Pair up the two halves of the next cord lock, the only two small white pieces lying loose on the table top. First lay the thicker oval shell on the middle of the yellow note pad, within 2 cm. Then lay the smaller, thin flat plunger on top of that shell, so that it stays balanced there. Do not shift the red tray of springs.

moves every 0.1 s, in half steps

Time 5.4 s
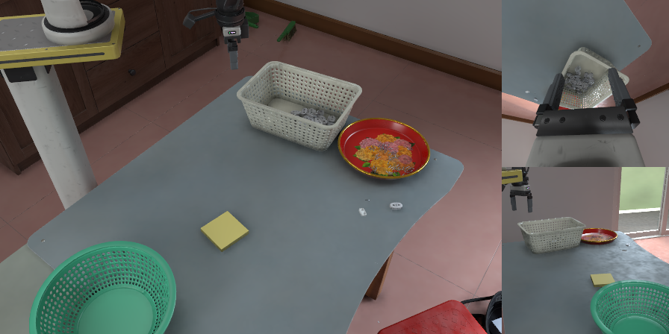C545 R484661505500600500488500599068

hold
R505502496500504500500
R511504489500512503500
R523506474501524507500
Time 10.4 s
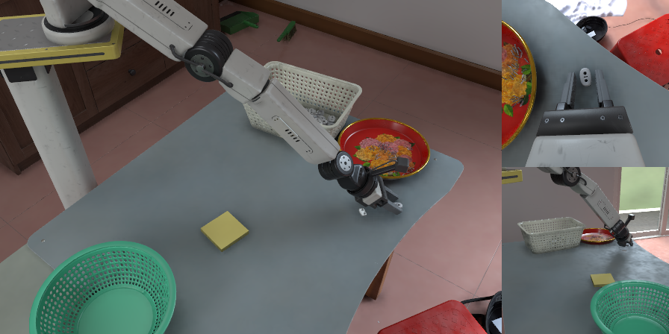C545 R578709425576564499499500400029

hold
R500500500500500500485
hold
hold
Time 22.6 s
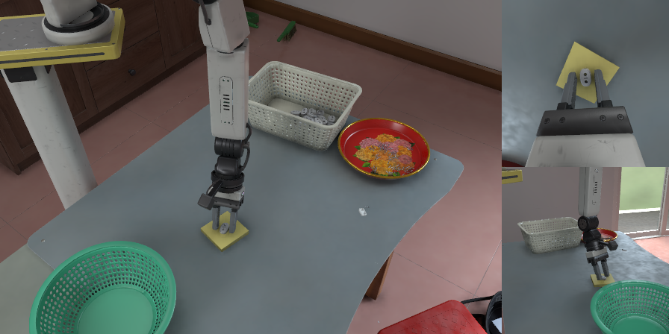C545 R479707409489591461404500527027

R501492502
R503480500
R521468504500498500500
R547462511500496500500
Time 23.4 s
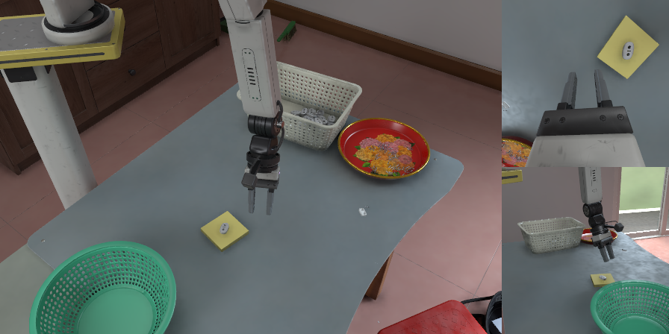C545 R502698414494590457401500514027

R604500525496478501497
R605500524494478499500
R605500524494476499496
R604502525494476499500
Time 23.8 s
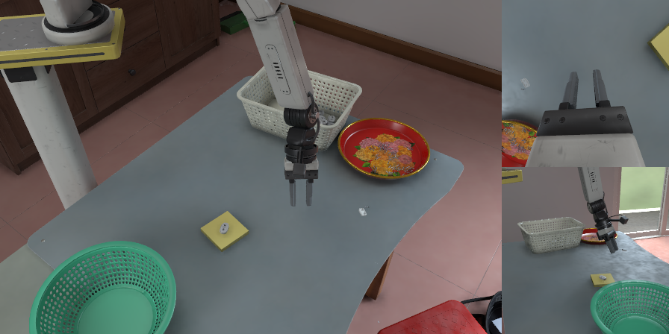C545 R524698419501588453400500497023

R604504525494478499500
R604506522494478499500
R601508522494478499500
R594510522494476499500
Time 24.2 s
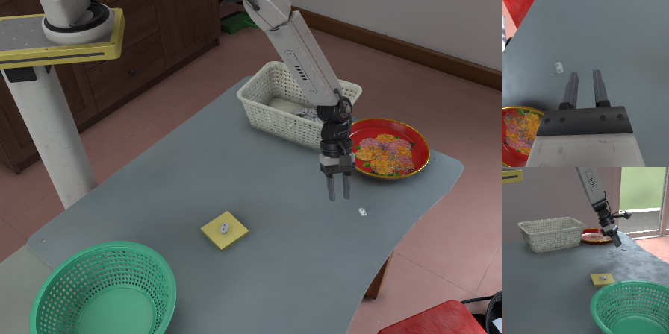C545 R546700423509586450402500482023

R578508518496480498500
R556506512496484498500
R531502506498490497500
R512502503499494498500
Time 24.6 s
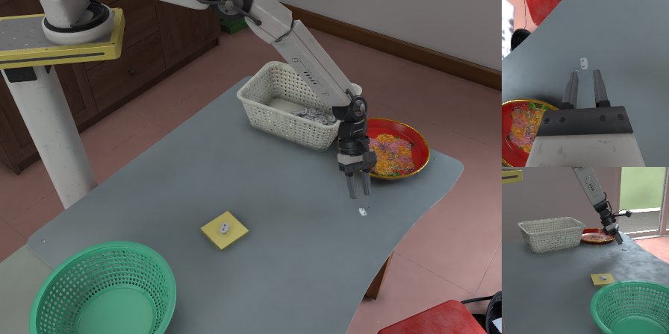C545 R556701426515585449404500472023

hold
hold
hold
R504502492500502500500
R506506485
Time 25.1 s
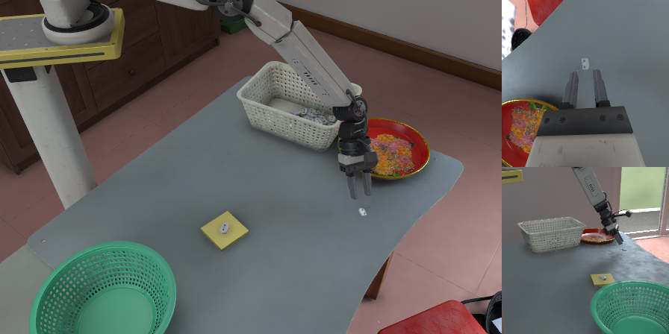C545 R556701425515585449404500472023

R507518477500502500500
R507528474
R506530482500502500500
R503526495
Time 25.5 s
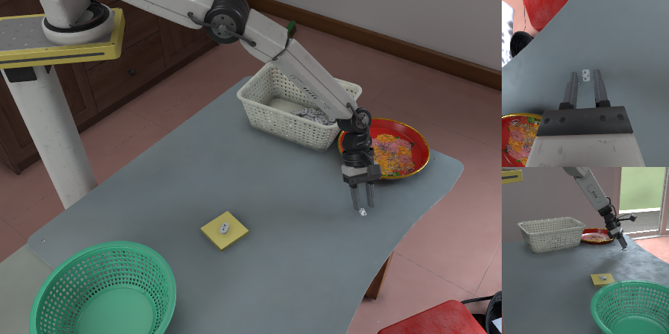C545 R558706421514585449404500473023

R500520500
R498512501
R500506500
hold
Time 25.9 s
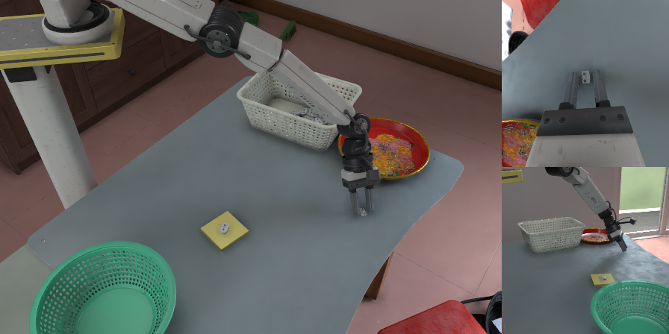C545 R558709421514585449404500473023

R500502500
hold
R500502500500500500487
R500500500
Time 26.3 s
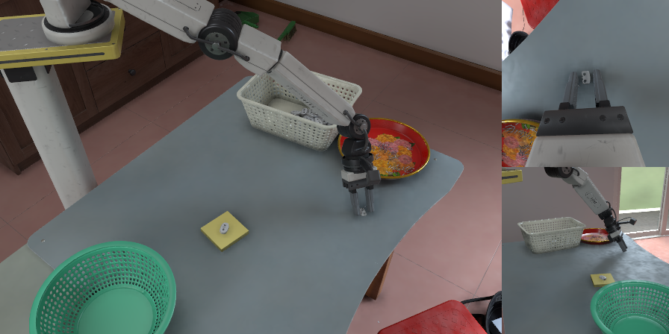C545 R558709421514585449404500473020

hold
R500500500500500500496
R500500500
R500500500500500500496
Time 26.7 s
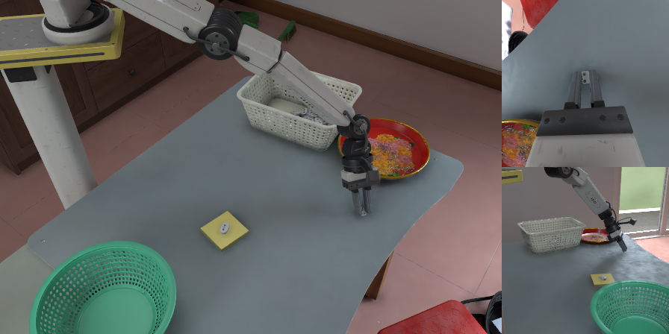C545 R558709421514585449404500473012

hold
hold
R500486500
R497470500
R489460499
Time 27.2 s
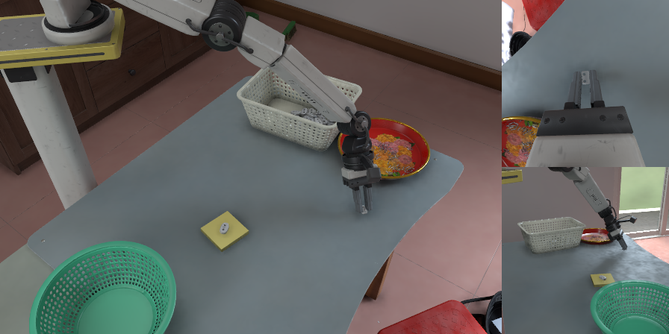C545 R558706421515585449404500473012

R476462496500502500500
R471462495500504500500
R458464495500508500500
R435472492501512502500
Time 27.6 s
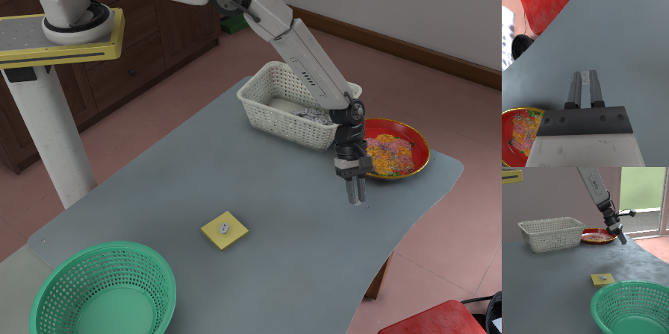C545 R551698420513585448403501476012

R416480490501516502500
R402490488500520500500
R393496487500522500500
R389500488500522500500
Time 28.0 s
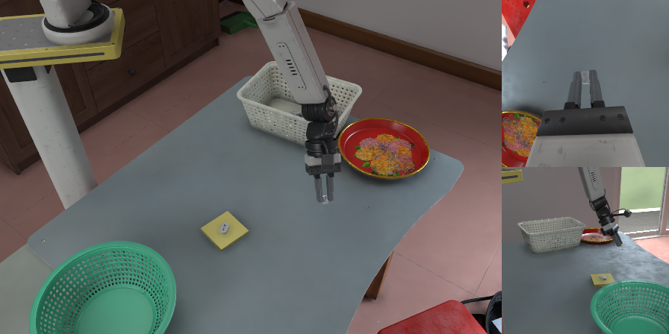C545 R532695418507585448401501489012

R388502487498522501500
R390502487500522503500
R390504487501524502500
R389506488500524500500
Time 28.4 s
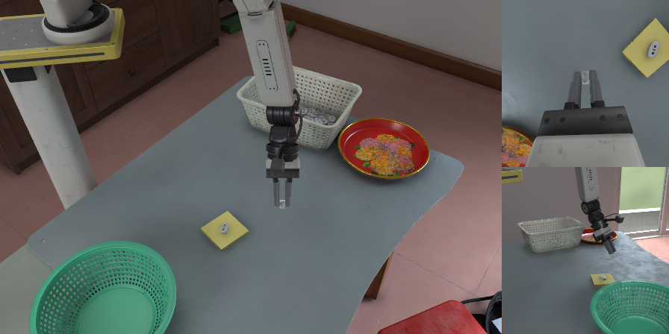C545 R508696415497585447400500505012

R390508487500522500500
R397510489500522500500
R407512489500522500500
R430510492500518500500
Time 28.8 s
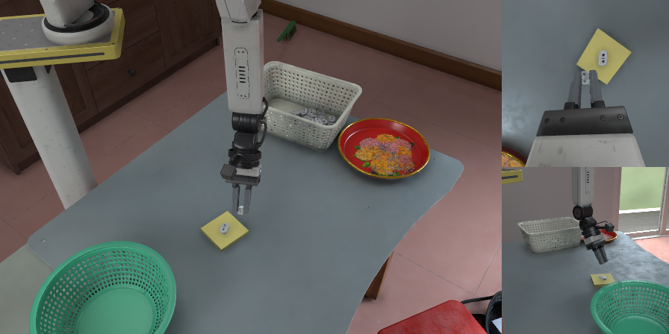C545 R486697413489585449402500521012

R453506496498512501500
R478502497498508501500
hold
R500500500
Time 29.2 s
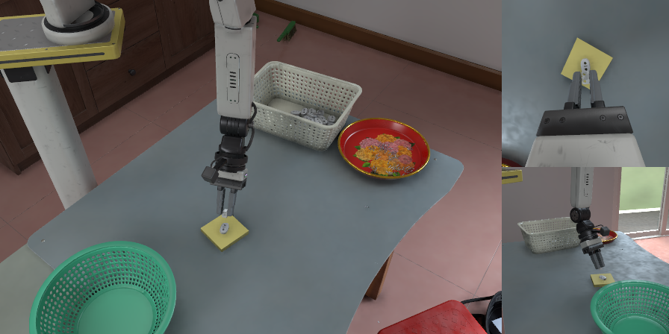C545 R480698412486585449404500527012

hold
R502502499
R497504487
R494510477
R497522480
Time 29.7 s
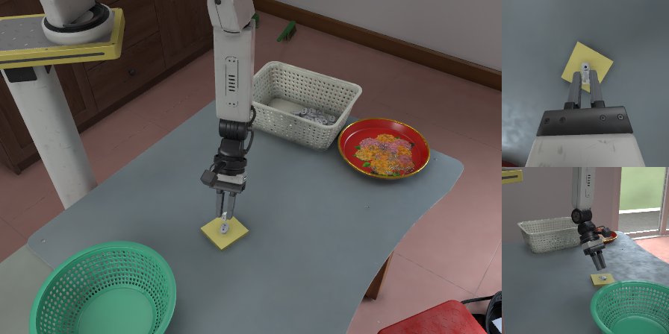C545 R480699410486585449404500527012

R499532488
R499528496
R499518498
hold
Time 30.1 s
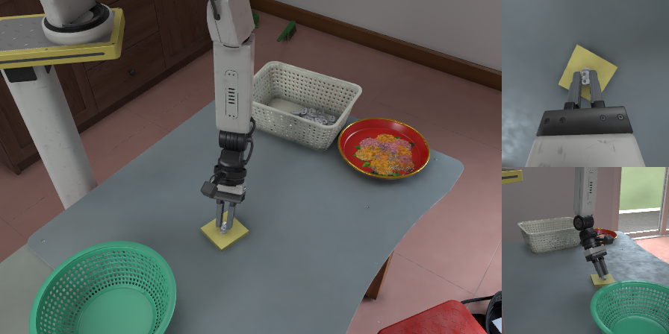C545 R479705408486585449404500527012

hold
hold
R498502501500500500510
hold
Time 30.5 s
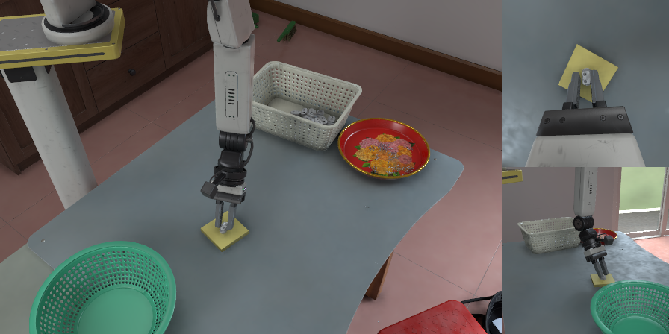C545 R479705409486585449404500527022

hold
R502500499
R502494499
R500486500
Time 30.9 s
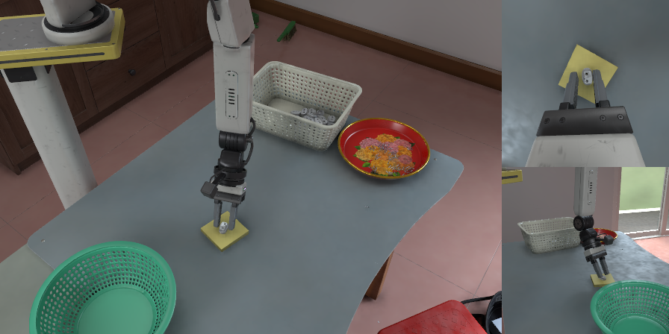C545 R479704408486585449404500527022

R498472501500500500513
R500456500
R500442500500500500514
R502430499
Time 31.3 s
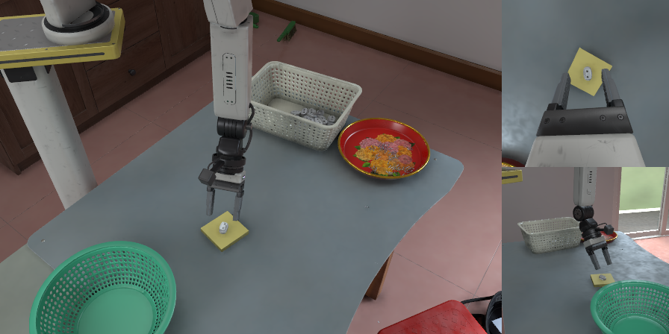C545 R479694409486585449404500527048

R500428500500500500514
R500436500
R500450500500500500506
R500466500
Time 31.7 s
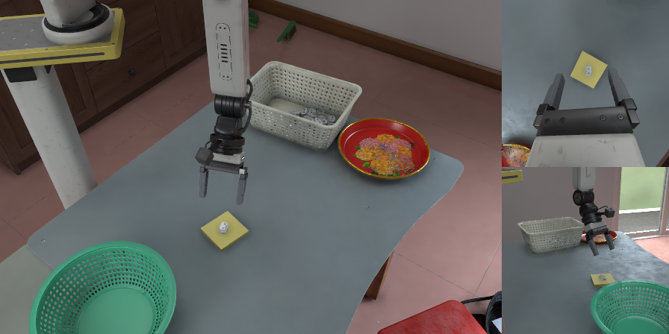C545 R479682409486585449404500527068

R499480498
hold
hold
hold
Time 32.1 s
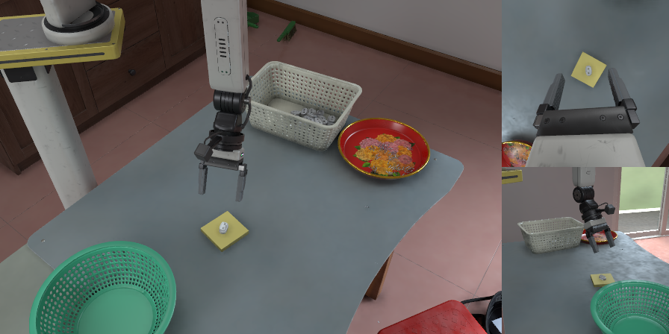C545 R479680408486585449404500527068

hold
hold
hold
hold
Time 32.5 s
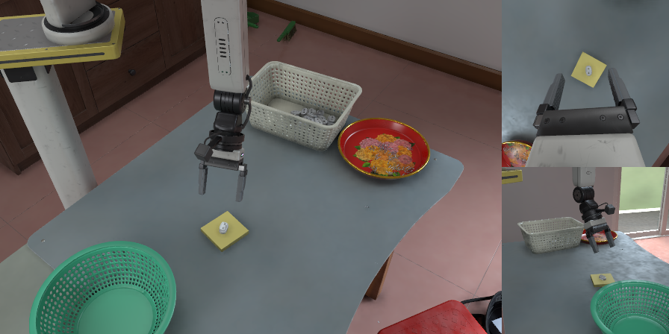C545 R479680408486585449404500527068

hold
hold
hold
hold
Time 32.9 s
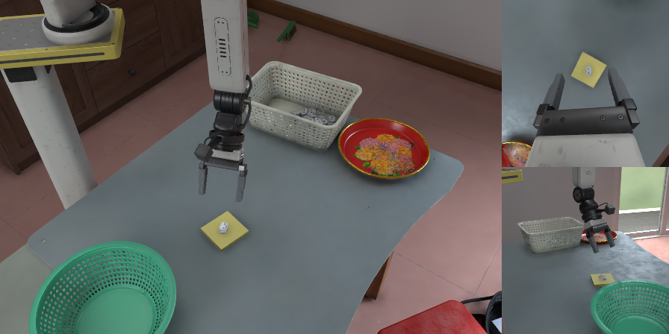C545 R479680408486585449404500527068

done
